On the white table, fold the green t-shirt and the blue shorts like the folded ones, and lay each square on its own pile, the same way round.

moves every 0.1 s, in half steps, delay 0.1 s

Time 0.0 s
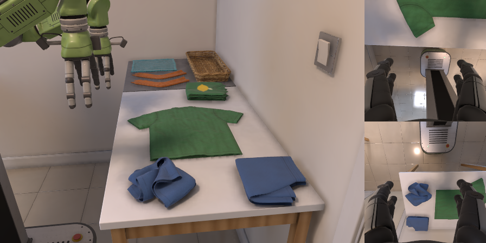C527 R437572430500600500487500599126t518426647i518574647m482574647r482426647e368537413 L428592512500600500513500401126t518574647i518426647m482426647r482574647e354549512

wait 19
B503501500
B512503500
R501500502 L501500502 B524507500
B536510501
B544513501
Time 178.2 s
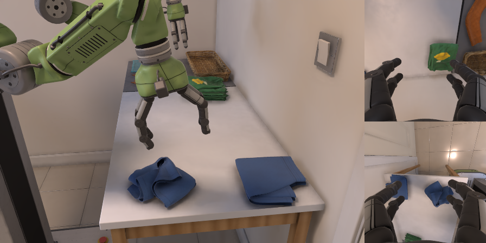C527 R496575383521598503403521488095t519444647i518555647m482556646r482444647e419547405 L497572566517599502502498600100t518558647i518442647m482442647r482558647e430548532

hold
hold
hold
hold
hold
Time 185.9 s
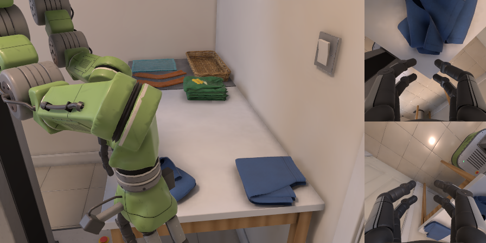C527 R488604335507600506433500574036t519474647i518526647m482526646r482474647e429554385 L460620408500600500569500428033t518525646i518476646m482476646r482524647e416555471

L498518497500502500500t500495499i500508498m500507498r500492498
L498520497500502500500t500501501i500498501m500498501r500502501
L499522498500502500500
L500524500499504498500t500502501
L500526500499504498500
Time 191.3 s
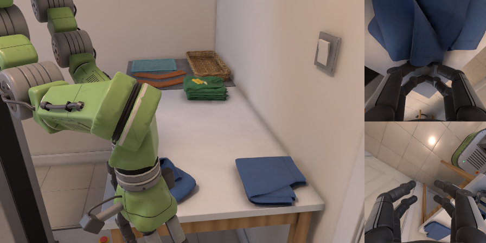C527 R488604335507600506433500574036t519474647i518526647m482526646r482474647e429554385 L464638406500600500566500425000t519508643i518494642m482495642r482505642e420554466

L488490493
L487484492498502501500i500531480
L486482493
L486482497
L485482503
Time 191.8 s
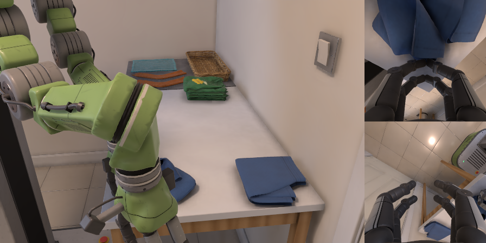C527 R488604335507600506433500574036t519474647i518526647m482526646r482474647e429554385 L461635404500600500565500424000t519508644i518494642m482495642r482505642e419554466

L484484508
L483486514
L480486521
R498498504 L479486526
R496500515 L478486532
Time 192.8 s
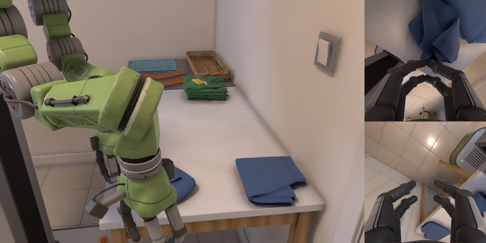C527 R487605344505600504433500575036t519474647i518526647m482526646r482474647e426556391 L452628418500600499565500424000t519508644i518494642m482495642r482505642e408562482

R493506548498502501500 L492492539
R493508550499502503500 L492492539501502502500
R492508553499502503500 L492492539500504500500
R493508555497500502500 L493492540
R492508556497500502500 L495494539502502499500
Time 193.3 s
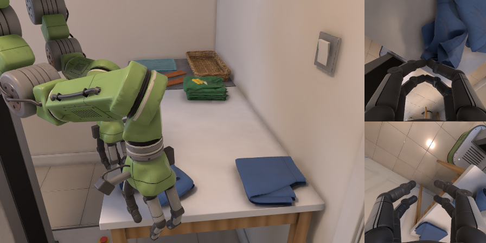C527 R485607356503600502435500576036t519474647i518526647m482526646r482474647e422558397 L451626428500600499564500423000t519508644i518494642m482495642r482505642e405564489

R493510558499502503500 L495496539
R493512558499502503500 L494498538500502500500
R493512558498502504500 L493498536500504500500
R492512556 L496498537
R492512556 L497502536
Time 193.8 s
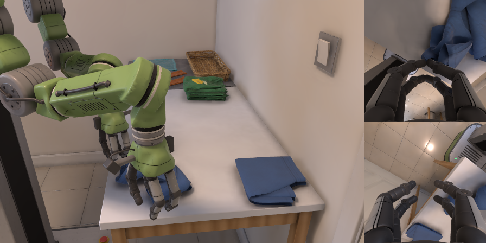C527 R484610373500600499436500577036t519474647i518526647m482526646r482474647e415561405 L450625439500600499562500422000t519508644i518494642m482495642r482505642e399565498

R490514557 L499504534501502502500
R491514554 L501502533
R493514550 L501502531502502499500
R492516549 L503504529
R492514546 L504506528
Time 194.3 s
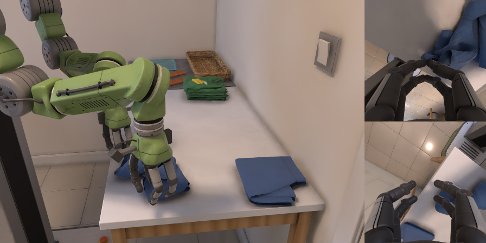C527 R482614386499600499436500577036t519474647i518526647m482526647r482474647e410563408 L450626447499600500561500421000t519508644i518494642m482495642r482505642e397566501

R494514542 L502506528500502500500
R492514539 L502506525
R493512536 L504506524
R495510532 L503506522
R494508528 L502504518
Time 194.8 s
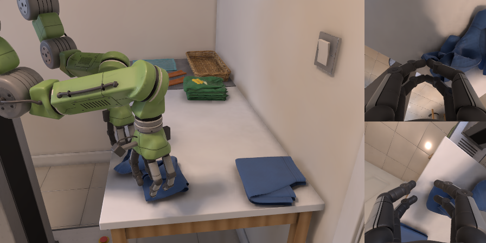C527 R480619398499600500436500577036t519474647i518526647m482526647r482474647e405565410 L452628454499600500560500420000t519508644i518494642m482495642r482505642e394566505

R497506517
L498500504
hold
hold
hold
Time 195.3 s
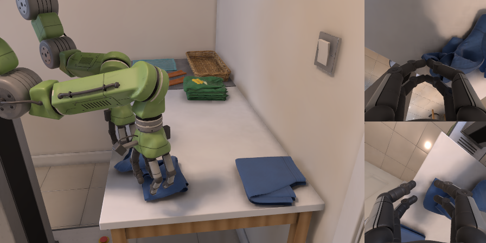C527 R480619400499600500436500577036t519474647i518526647m482526647r482474647e405565410 L452628455499600500560500420000t519508644i518494642m482495642r482505642e394566505

hold
R493498500500504500500t500502500i500499500m500499500r500501500
R488500501500510500500t500509498i500488497m500489497r500512497
R485502503499514498500t500503500i500497500m500498500r500502500
R485504503499516498500t500505498i500492498m500493498r500507498
R484506506500518500500t500498501i500503501m500502501r500498501
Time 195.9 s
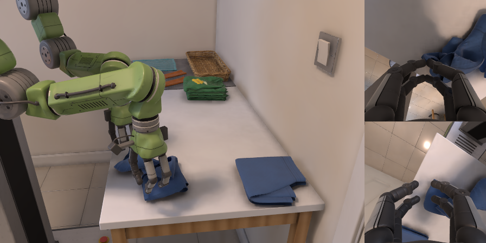C527 R478620400500600499443500582025t519479646i518520646m482521646r482480646e402565411 L452628455499600500560500420000t519508644i518494642m482495642r482505642e394566505

R483508507500520500500m500501501
R484512508500520500500t500498501
R485516510502522499500
R484518513502522499500
R486520514500522500500
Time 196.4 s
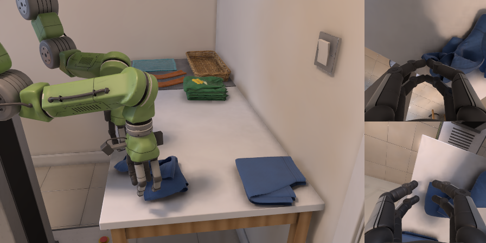C527 R474624402500600500461500592028t519478647i518522646m482522646r482479646e397566411 L452628455499600500560500420000t519508644i518494642m482495642r482505642e394566505

R487520513500522500500
R490520514500522500500
R491522516500520500500
R491522516500516500500
R492522517
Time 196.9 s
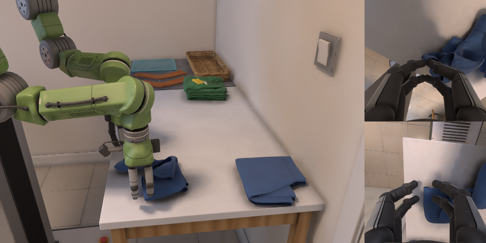C527 R471630406500600500480500598028t519478647i518522646m482522646r482479646e395568411 L452628455499600500560500420000t519508644i518494642m482495642r482505642e394566505

R492524517
R494524516
R496520515
R497510509501500497500
R498504504
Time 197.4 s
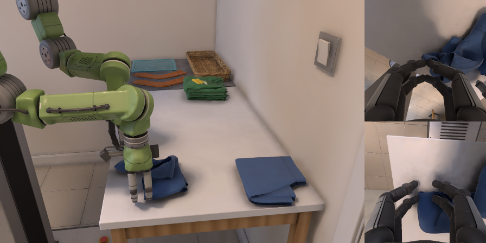C527 R470636410500600500480500598028t519478647i518522646m482522646r482479646e394568411 L452628455499600500560500420000t519508644i518494642m482495642r482505642e394566505

R498500501
hold
hold
hold
hold
R500500500
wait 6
R498500501
R498502501
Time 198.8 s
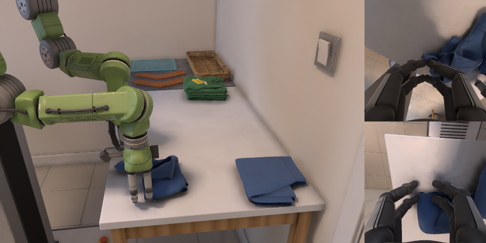C527 R470636410501600500480500598028t519478647i518522646m482522646r482479646e393569411 L452628455499600500560500420000t519508644i518494642m482495642r482505642e394566505

R498504501
hold
hold
R499500498
R499502498
R498502501
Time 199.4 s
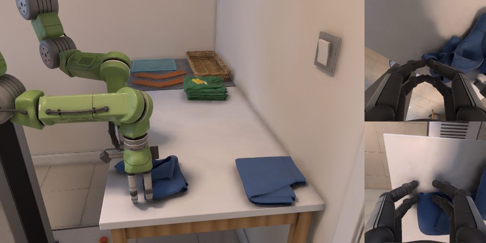C527 R470637410501600500480500598028t519478647i518522646m482522646r482479646e393569411 L452628455499600500560500420000t519508644i518494642m482495642r482505642e394566505

R498502501
R498502501
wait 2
Rt500501500i500499500
R498502501t500506498i500491498m500492498r500508498
R498504504t500503500i500497500m500498500r500503500
R498502504t500506499i500492498m500492498r500508498
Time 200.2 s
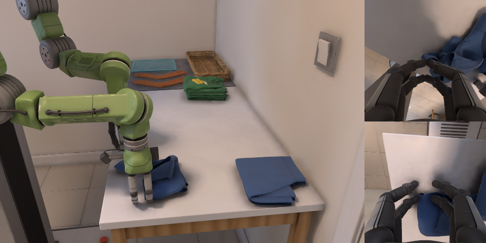C527 R470638410501600500480500598021t519481646i518518646m482519645r482482646e393569410 L452628455499600500560500420000t519508644i518494642m482495642r482505642e394566505

Rt500498501i500502501m500502501r500498501
R499500503t500501500i500499500m500500501r500501500 L500500500500502500500
R498500504t500508497i500488496m500489497r500512496
Rt500502501i500498501m500500502r500501501
R498500504t500502501i500498501m500499501r500502501 L498498501
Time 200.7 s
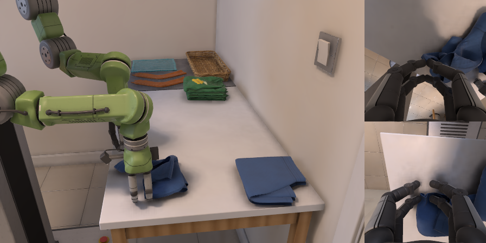C527 R470638411501600500480500598009t519487645i518511644m482512644r482488644e393569410 L452628455499600500559501420000t519508644i518494642m482495642r482505642e394566505

Ri500504502r500497502
R498500504t500506498i500492497m500492498r500509497
Rt500503500i500498500m500500501r500502500
Rm500500501
R498500501t500509496i500488495m500487494r500514494
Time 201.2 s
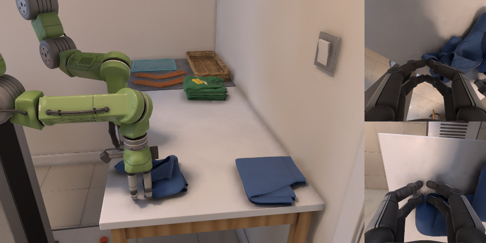C527 R470638411501600500480500598004t519489646i518509645m482510645r482489645e393569410 L452628455499600500560501420000t519508644i518494642m482495642r482505642e394566505

Rt500501500i500500501m500500501r500501501
R498502501t500506498i500492497m500491497r500509497
R498504501t500496502i500505503m500504502r500497502
Rt500502500i500496499m500496499r500506498
Rt500498502i500503502m500503502r500499501
Rt500503501i500497501
Rt500504500
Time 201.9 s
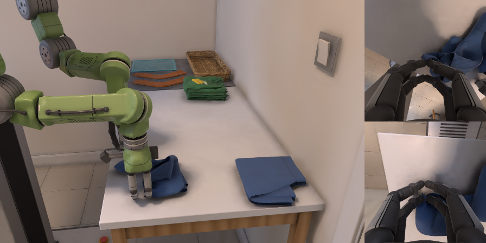C527 R470638412501600500480500598000t519491646i518507646m482509645r482490646e393569410 L452628455499600500560500420000t519508644i518494642m482495642r482505642e394566505

Rt500505500i500496500m500503501r500499500
Rt500506500i500494500
hold
Rt500507497i500491496m500494498r500508497
Rt500519489i500475485m500477489r500525488
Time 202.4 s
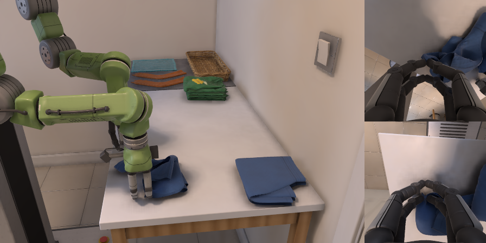C527 R470637412501600500480500598000t519494648i518506648m482511646r482489647e393569410 L452628455499600500560500420000t519508644i518494642m482495642r482505642e394566505

R497506499t500529481i500462472m500464478r500537477
R499502498t500531479i500458468m500461473r500539473
Rr500538473
Rt500529480
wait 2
R503494501 L499492506
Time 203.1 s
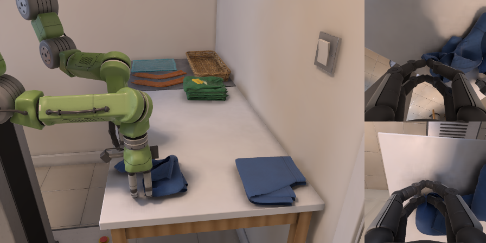C527 R470638412501600500480500598000t519496647i518505647m482509645r482493645e393569410 L452628455499600500560500420000t519508644i518494642m482495642r482505642e394566505

R509486499500498500500 L501486512501500497500
R514480500499494498500 L503484515502498496500
R514476500501494497500 L504482517502498496500
R516476502501496497500 L502480518502500496500
R516474502501494497500 L501480519
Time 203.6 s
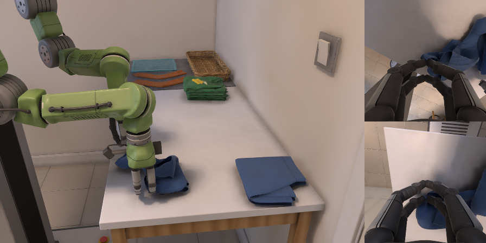C527 R473633411502600501477500597000t519496647i518505647m482509645r482493645e395568410 L453624459502600501560500420000t519508644i518494642m482495642r482505642e392565507

R517472501501494497500 L502478518503500498500
R517472501501494497500 L502476518504500495500
R518472502501494497500 L503476519
R518470502501494497500 L503476519502500496500
R520468501501492497500 L503474519504498495500
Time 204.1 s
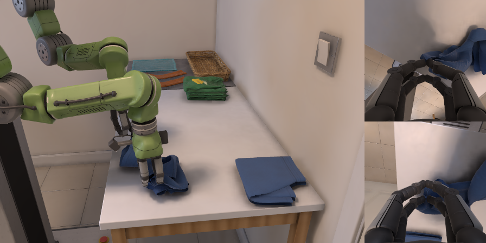C527 R478627412504600501472500596000t519496647i518505647m482509645r482493645e399568410 L454619463505600503560500420000t519508644i518494642m482495642r482505642e390564508

R523468502501492497500 L504472521
R522468504502492496500 L506472520502500496500
R522466504501492494500 L504472521504500495500
R523464502499494496500 L504470521504500495500
R524464503502494496500 L504468521505500497500
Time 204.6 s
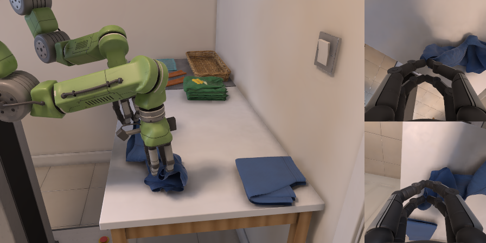C527 R485618412508600503465500594000t519496647i518505647m482509645r482493645e404567410 L456611469509599506561499420000t519508644i518494642m482495642r482505642e388562510

R525464505502494496500 L507466522505500497500
R528462506502494496500 L507468522504500495500
R526464507504492495500 L507466522504500495500
R526462507503492493500 L507466522504500495500
R526460507503494493500 L509464521504500495500
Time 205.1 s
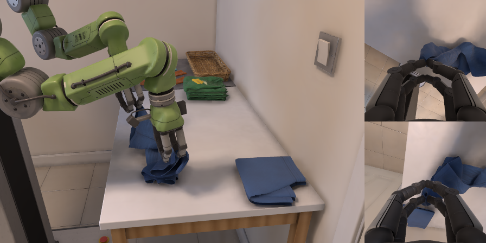C527 R492608414511599506459499591000t519496647i518505647m482509645r482493645e411565410 L458602475513599509561500420000t519508644i518494642m482495642r482505642e387559510

R527460508504494495500 L510464522504500495500
R529462507502492496500 L510462522504500495500
R530462509501492494500 L508464523504500495500
R528462510503494493500 L510464522504500495500
R528460510503494493500 L510464522505500497500
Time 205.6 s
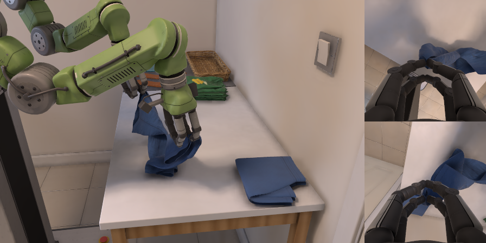C527 R502597416516598509452500588000t519496647i518505647m482509645r482493645e420561410 L461592482518598512560499420000t519508644i518494642m482495642r482505642e387555510

R527460511503492493500 L510464522505500497500
R528460510503492493500 L509466525504500495500
R527462511504494495500 L509466525504500495500
R527462511504494495500 L511466524504500495500
R527464511502494496500 L511466524504500495500
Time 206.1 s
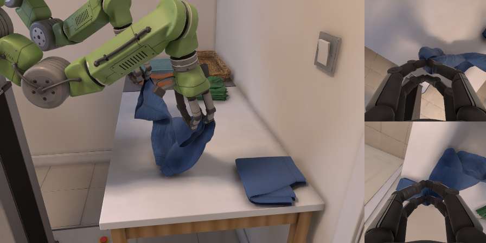C527 R509587419520597513447500585000t519496647i518505647m482509645r482493645e426558411 L465583488521597515560500420000t519508644i518494642m482495642r482505642e388552510

R527462511502496496500 L511466524504500495500
R526462514503498493500 L511468524504498495500
R524464515504498495500 L512468526
R524466515504498495500 L512468526502500496500
R523466516 L511470524504500495500
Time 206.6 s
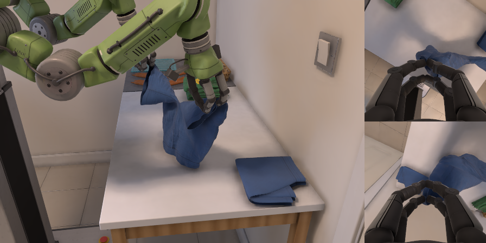C527 R518577423524596517444500583000t519496647i518505647m482509645r482493645e436553411 L469573495525595518561499421000t519508644i518494642m482495642r482505642e389547509

R522466519502500496500 L510470522505500497500
R522466519504498495500 L510470522505500497500
R522468519504498495500 L511472524502500496500
R519468518503498493500 L513474523502500496500
R518470519 L512474521502500496500
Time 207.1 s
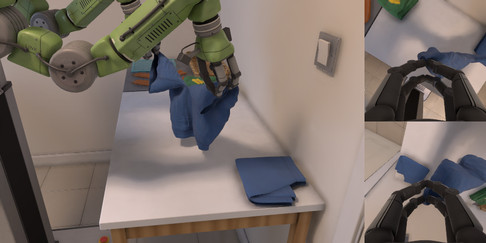C527 R524569428527594519443499582000t519496647i518505647m482509645r482493645e442550412 L472566501528594521561500420000t519508644i518494642m482495642r482505642e390544508

R518472519502498496500 L511474519502500496500e513498498
R518472519504498495500 L509474521502500496500e515500497
R518472519 L511476519502500496500
R517474518502498496500 L511476519503500498500
R514476517502498496500 L509478518503500498500
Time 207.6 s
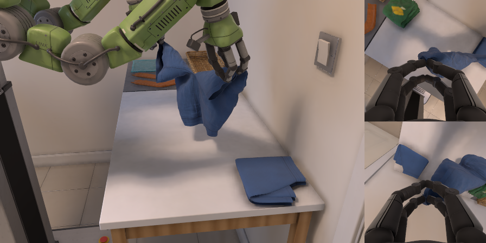C527 R530561433530593522442500581000t519496647i518505647m482509645r482493645e448546414 L476559506531593522561499420000t519508644i518494642m482495642r482505642e394543507

R514476517502500496500 L507480517502500496500
R514476517502500496500 L507482517502500496500
R511478517502498496500 L508482516502500496500
R511480517e508492502 L508482516e518504498
R510482515502500499500e511484505 L507484514502500499500
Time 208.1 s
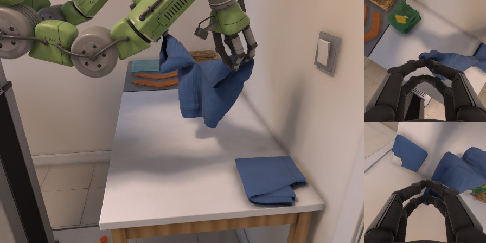C527 R535555439532592524440500580000t519496647i518505647m482509645r482493645e453542416 L479554512533591524560500420000t519508644i518494642m482495642r482505642e397541507

R511482512502500499500e511486505 L505484511503498498500
R504488507 L502490506
R498496501502498499500
hold
R497498499
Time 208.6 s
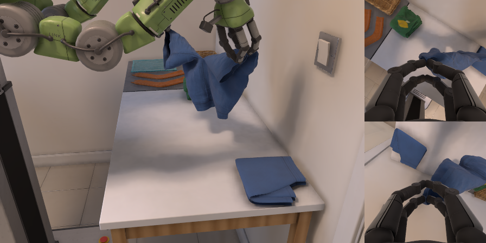C527 R537552441533591525440500580000t519496647i518505647m482509645r482493645e454540417 L481551514534591526561500421000t519508644i518494642m482495642r482505642e398541507

hold
hold
hold
L497500499
hold
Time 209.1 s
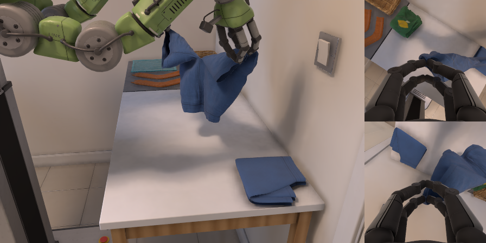C527 R537552441533591525440500580000t519496647i518505647m482509645r482493645e454540417 L481551514534591526561500421000t519508644i518494642m482495642r482505642e398541507

hold
hold
hold
hold
hold
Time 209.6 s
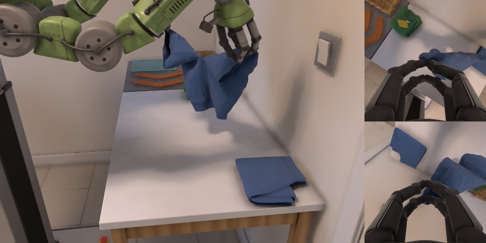C527 R537552441533591525440500580000t519496647i518505647m482509645r482493645e454540417 L481552514534591526561500421000t519508644i518494642m482495642r482505642e398541507

hold
hold
hold
hold
hold
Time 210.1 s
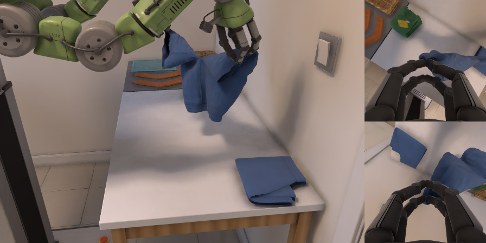C527 R537552441533591525440500580000t519496647i518505647m482509645r482493645e454540417 L481552514534591526561500421000t519508644i518494642m482495642r482505642e398541507

hold
hold
hold
hold
hold
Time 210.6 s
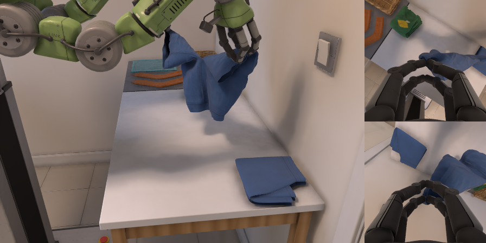C527 R537552441533591525440500580000t519496647i518505647m482509645r482493645e454540417 L481552514534591526561500421000t519508644i518494642m482495642r482505642e398541507

hold
hold
hold
hold
hold
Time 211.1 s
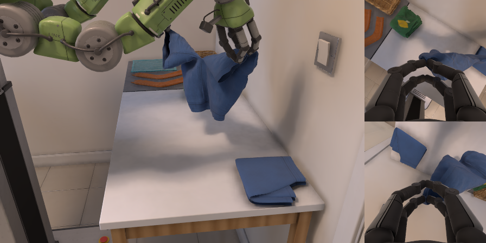C527 R537552441533591525440500580000t519496647i518505647m482509645r482493645e454540417 L481552514534591526561500421000t519508644i518494642m482495642r482505642e398541507

hold
hold
hold
hold
hold
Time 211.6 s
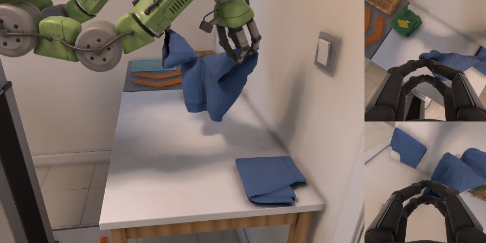C527 R537552441533591525440500580000t519496647i518505647m482509645r482493645e454540417 L481552514534591526561500421000t519508644i518494642m482495642r482505642e398541507

hold
hold
hold
hold
hold
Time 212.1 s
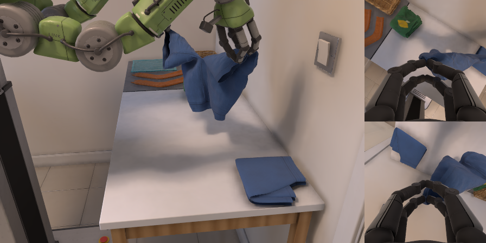C527 R537552441533591525440500580000t519496647i518505647m482509645r482493645e454540417 L481552514534591526561500421000t519508644i518494642m482495642r482505642e398541507

hold
hold
hold
hold
hold
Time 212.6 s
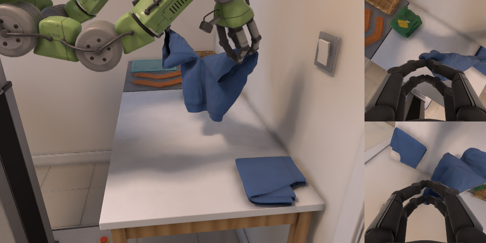C527 R537552441533591525440500580000t519496647i518505647m482509645r482493645e454540417 L481552514534591526561500421000t519508644i518494642m482495642r482505642e398541507

hold
hold
hold
hold
hold
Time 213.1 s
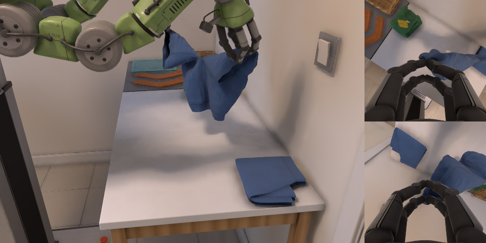C527 R537552441533591525440500580000t519496647i518505647m482509645r482493645e454540417 L481552514534591526561500421000t519508644i518494642m482495642r482505642e398541507

hold
hold
hold
hold
hold
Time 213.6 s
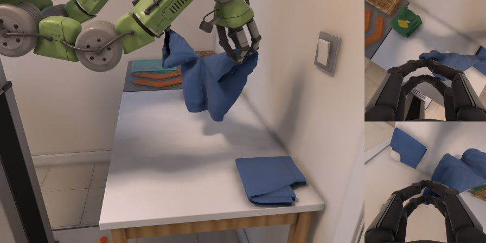C527 R537552441533591525440500580000t519496647i518505647m482509645r482493645e454540417 L481552514534591526561500421000t519508644i518494642m482495642r482505642e398541507

hold
hold
hold
hold
hold
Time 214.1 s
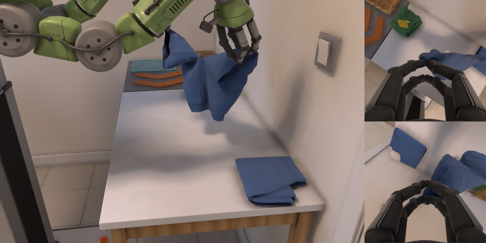C527 R537552441533591525440500580000t519496647i518505647m482509645r482493645e454540417 L481552514534591526561500421000t519508644i518494642m482495642r482505642e398541507

hold
hold
hold
hold
hold
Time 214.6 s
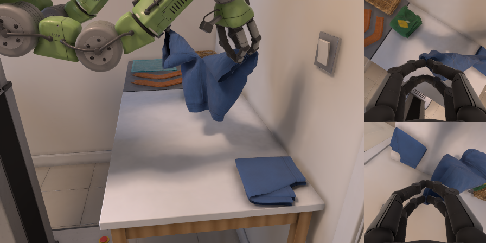C527 R537552441533591525440500580000t519496647i518505647m482509645r482493645e454540417 L481552514534591526561500421000t519508644i518494642m482495642r482505642e398541507

hold
hold
hold
hold
hold
